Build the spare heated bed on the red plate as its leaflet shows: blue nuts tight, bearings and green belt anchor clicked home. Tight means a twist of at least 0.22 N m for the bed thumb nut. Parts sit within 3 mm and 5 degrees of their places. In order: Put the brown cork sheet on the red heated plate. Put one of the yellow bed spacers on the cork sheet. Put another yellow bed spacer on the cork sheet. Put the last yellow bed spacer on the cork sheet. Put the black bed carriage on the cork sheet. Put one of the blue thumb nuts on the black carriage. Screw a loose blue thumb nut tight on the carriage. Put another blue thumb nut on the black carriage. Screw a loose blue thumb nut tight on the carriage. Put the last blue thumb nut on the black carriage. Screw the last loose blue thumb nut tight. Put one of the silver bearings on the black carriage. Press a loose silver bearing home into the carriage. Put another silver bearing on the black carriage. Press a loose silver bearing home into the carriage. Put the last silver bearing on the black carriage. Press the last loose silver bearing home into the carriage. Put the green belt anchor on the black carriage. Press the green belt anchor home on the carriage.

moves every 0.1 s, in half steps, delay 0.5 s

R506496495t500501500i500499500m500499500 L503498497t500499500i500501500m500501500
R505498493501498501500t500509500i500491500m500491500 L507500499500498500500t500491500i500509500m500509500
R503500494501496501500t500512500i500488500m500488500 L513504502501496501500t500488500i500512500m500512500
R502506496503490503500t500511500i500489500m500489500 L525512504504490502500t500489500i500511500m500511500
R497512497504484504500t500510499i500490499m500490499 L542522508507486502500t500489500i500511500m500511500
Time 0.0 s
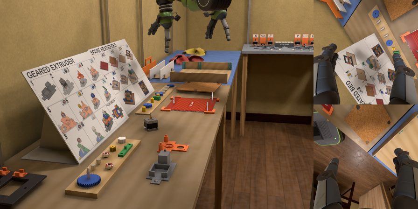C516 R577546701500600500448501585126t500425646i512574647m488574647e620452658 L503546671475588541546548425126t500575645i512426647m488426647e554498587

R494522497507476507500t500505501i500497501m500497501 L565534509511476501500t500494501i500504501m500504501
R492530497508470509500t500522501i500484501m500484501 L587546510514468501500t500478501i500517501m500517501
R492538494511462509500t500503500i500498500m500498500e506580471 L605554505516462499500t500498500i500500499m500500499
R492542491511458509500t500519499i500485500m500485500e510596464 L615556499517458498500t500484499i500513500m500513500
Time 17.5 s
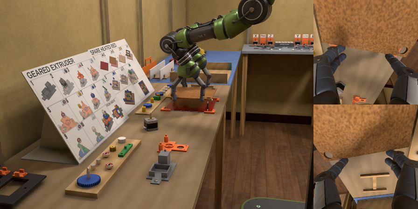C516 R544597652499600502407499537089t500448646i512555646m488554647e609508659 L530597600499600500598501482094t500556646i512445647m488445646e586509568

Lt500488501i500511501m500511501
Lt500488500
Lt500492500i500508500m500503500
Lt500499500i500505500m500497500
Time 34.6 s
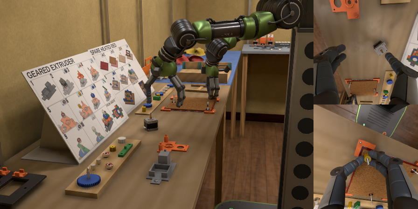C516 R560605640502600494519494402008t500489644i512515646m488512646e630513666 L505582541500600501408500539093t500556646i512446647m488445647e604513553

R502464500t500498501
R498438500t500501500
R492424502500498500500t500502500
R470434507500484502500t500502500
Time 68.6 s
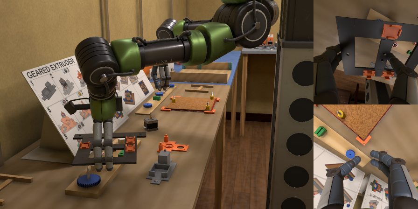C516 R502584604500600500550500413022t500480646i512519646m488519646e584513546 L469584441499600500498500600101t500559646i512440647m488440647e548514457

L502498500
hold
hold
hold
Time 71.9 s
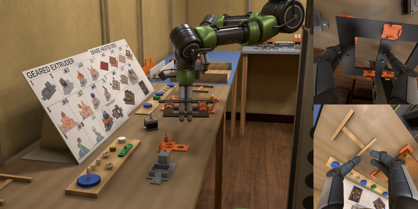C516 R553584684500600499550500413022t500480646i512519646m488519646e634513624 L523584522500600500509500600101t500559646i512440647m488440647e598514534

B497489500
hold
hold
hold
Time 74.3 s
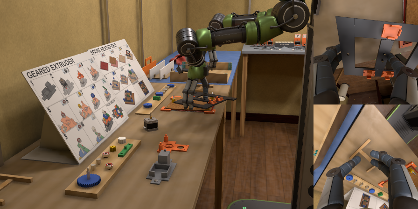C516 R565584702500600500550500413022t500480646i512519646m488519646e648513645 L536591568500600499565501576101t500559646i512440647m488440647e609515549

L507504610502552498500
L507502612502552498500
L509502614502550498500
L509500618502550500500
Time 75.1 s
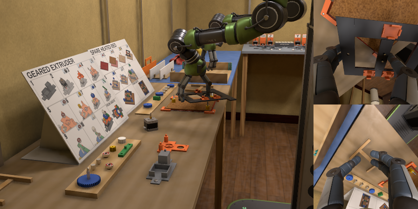C516 R565584702500600500550500413022t500480646i512519646m488519646e648513645 L537594600500600500595501531101t500559646i512440647m488440647e594515552

L507498610500546498500
L506498592502540500500
L506496570502530500500
L505496542502520500500
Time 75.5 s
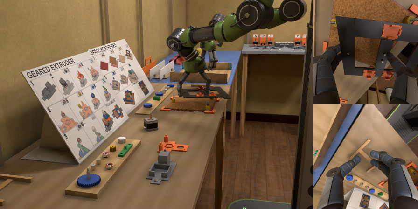C516 R565584702500600500550500413022t500480646i512519646m488519646e648513645 L538595619499600500600501503101t500559646i512440647m488440647e584514562

L503496522
L502498508500504498500
hold
L500498498
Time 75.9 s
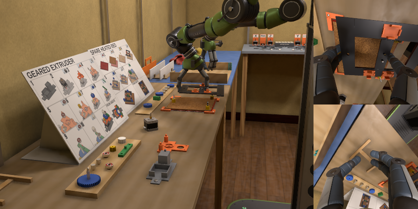C516 R565584702500600500550500413022t500480646i512519646m488519646e648513645 L539595636499600500598501479101t500559646i512440647m488440647e575509576

hold
hold
hold
L502496496
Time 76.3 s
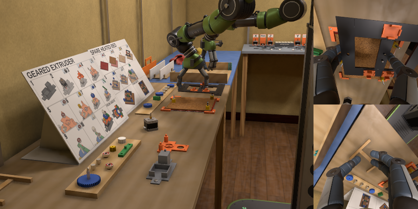C516 R565584702500600500550500413022t500480646i512519646m488519646e648513645 L540595640500600500596500473101t500559646i512440647m488440647e573506582

hold
hold
L500498496
hold
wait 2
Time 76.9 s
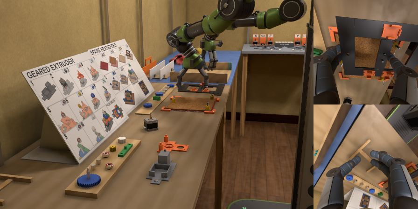C516 R565584702500600500550500413022t500480646i512519646m488519646e648513645 L539595640500600500596500473101t500559646i512440647m488440647e572506582

L490496486
L479496474
L463496457498500500500
L453498447
L447498443
L449500445
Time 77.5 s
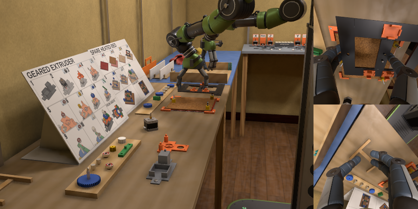C516 R565584702500600500550500413022t500480646i512519646m488519646e648513645 L539595640500600500596500473101t500559646i512440647m488440647e572506582

L461508457498500498500
L477514471
L488514484
L496508492500500500500
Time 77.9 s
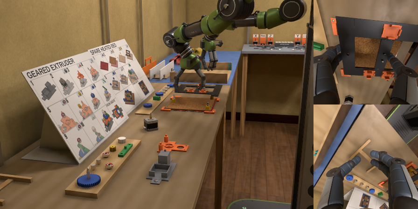C516 R565584702500600500550500413022t500480646i512519646m488519646e648513645 L535595635500600500596500473101t500559646i512440647m488440647e571506580

hold
hold
hold
L502498500
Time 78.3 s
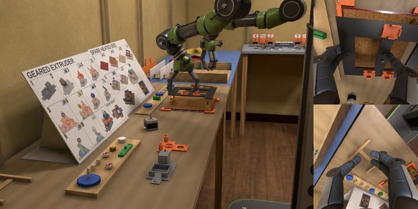C516 R565584702500600500550500413022t500480646i512519646m488519646e648513645 L528596628501600499596499473101t500559646i512440647m488440647e568506578

L500502500
L500508502
L500510500
L502512500
L502512498
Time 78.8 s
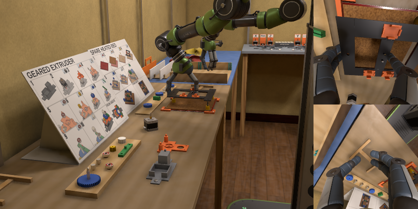C516 R565584702500600500550500413022t500480646i512519646m488519646e648513645 L527598627500600499596499473101t500559646i512440647m488440647e567506578

L502512498
L502510498
L502510498
L502510498
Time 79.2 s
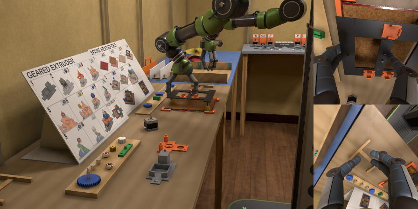C516 R565584702500600500550500413022t500480646i512519646m488519646e648513645 L527599627500600499596499473101t500559646i512440647m488440647e567505579

L502512498
L502512498
L500510498
hold
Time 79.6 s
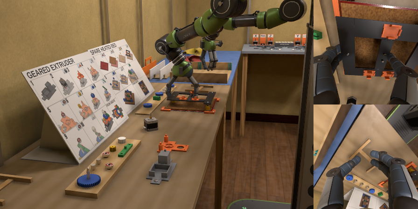C516 R565584702500600500550500413022t500480646i512519646m488519646e648513645 L527601627500600499596499473101t500559646i512441647m488441647e565504580

hold
hold
hold
R486498500500498500500t500496500i500504500m500505500 L502500498t500479501i500519501m500519501
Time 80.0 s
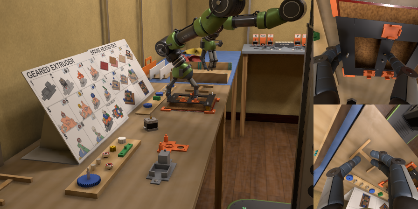C516 R565584702500600500550500413022t500480646i512519646m488519646e648513645 L527603627500600499596500473101t500559646i512441647m488441647e564503582

R470498499t500488500i500513500m500513500 Lt500493501i500506501m500506501
R442496501500494500500t500488500m500513500 Lt500501500i500499500m500499500
R416496502500492500500 Lt500502500i500498500m500498500
R390494503500490500500 Lt500503500i500497500m500497500
R370494505500488500500 L502498498502500502500t500503500i500496500m500496500
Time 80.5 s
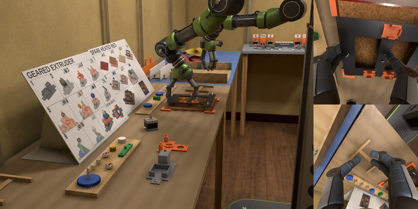C516 R565584702500600500550500413022t500480646i512519646m488519646e648513645 L527604627501600499596499473101t500559646i512441647m488441647e563503582

R358494505500486500500 L502486498506500504500t500508500i500493500m500493500
R356494505500486500500 L502472498510500510500i500495500m500495500
R364492503500488500500 L504448494516500514500
R380492501502490502500 L504432490520502518500
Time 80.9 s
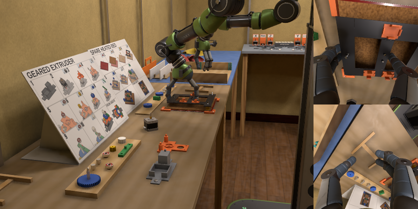C516 R556584702500600500552500415046t500468646i512531647m488531646e643514648 L527604627501600499596499473106t500562646i512438647m488438647e563503582

R404492502502492502500 L505432476520512520500
R430494500500492502500 L503444462514526520500
R458496501 L501460442508544522500
L500470424501560524500
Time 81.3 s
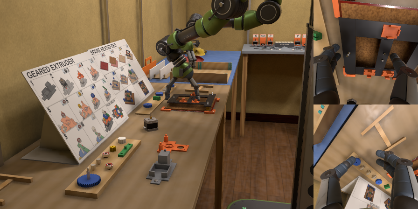C516 R534583704501600499558499419048t500467646i512532646m488532646e626516657 L527602627498600502596503473120t500569646i512431647m488431647e566505579

L498476408495570526500
L498478398489578526500
L496478392482582522500
L496476392476582515500
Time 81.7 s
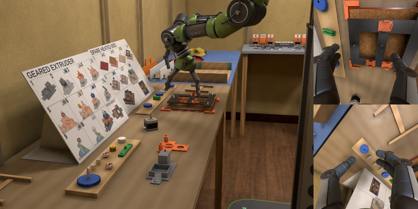C516 R519583704500600500562500422048t500467646i512532646m488532646e612514662 L527592624488599512593516467121t500570646i512431647m488431647e578512568

L494476392472582509500
L492476394470582505500
L492478394468584497500
L494478396468584491500
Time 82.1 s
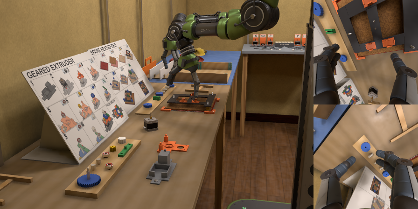C516 R517583704500600499563500422048t500467646i512532646m488532646e609514663 L526589610480597517572526435121t500570646i512431647m488431647e588515559

L492478396470582483500
L492478398475582477500
L492478396478584480500
L494478394484586484500
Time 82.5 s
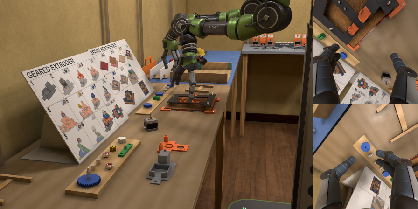C516 R517583704500600500563500422048t500467646i512532646m488532646e609514663 L525585594481597512535518408121t500570646i512431647m488431647e596516551

L495476390490588492500
R502498498 L497476388494588496500
L496476392498586500500
L496478398498580502500
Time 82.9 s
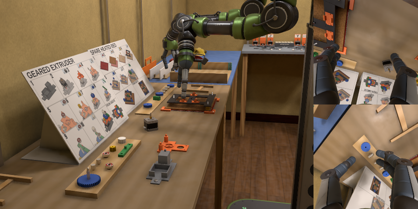C516 R517583704500600500563500422048t500467646i512532646m488532646e609514663 L523582578494600504492503400121t500570646i512431647m488431647e601515548

L496480412498570502500
L496484428498558504500
L497488444498546504500
L499490456500534502500
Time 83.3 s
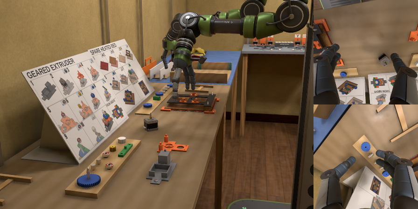C516 R517583704500600500563500422048t500467646i512532646m488532646e609514663 L522578561501600501448501415121t500570646i512431647m488431647e610515545

L501494472500522502500
L500496484
hold
hold
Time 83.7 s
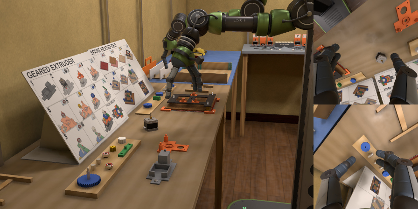C516 R517583704500600500563500422048t500467646i512532646m488532646e609513663 L521576548501600500420501440121t500570646i512431647m488431647e620513546

hold
hold
hold
hold
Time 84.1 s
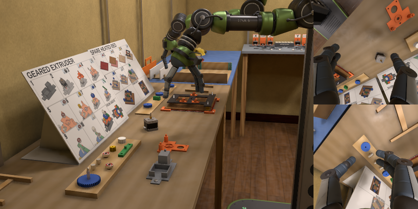C516 R517583704500600500563500422048t500467646i512532646m488532646e609513663 L521575543500600500413500450121t500570646i512431647m488431647e623512549

L504500502
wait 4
R502504500 L502504500
R502516500e498518500 L502516500e498518500
R502534500e498536500 L502534500e498536500
R502552500e498552500 L502552500e498552500
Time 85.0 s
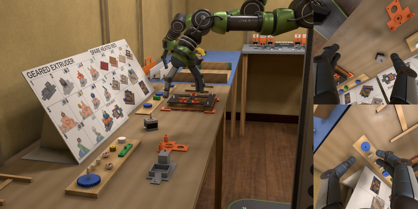C516 R517583704500600500563500422048t500467646i512532646m488532646e609513663 L521575543500600500413500450121t500570646i512431647m488431647e623512549

R500560500e498558500 L502558500e498558500
R500556500e498558500 L502556498e498560500
R500542498e500550500 L502544498e498550500
R502524498
L502510500
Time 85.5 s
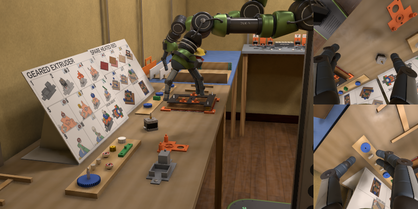C516 R517586704500600500563500422048t500467646i512532646m488532646e609515663 L521578543500600500413500450121t500570646i512431647m488431647e623514549

hold
hold
R502514500
R502526502502502500500
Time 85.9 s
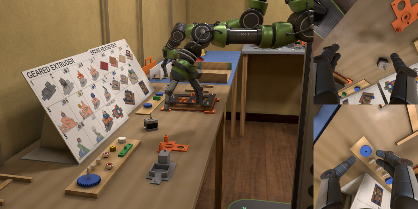C516 R517594704500600500563500422048t500467646i512532646m488532646e609524663 L521587543500600500413500450121t500570646i512431647m488431647e623523549

R502538502
R502544502
R502544500
R502540500
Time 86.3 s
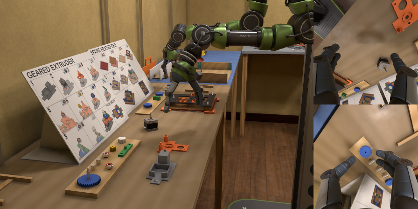C516 R517595704500600500563500422048t500467646i512532646m488532646e609526663 L521587543500600500413500450121t500570646i512431647m488431647e623525549

R502528500
hold
hold
Rt500505500i500496500m500496500
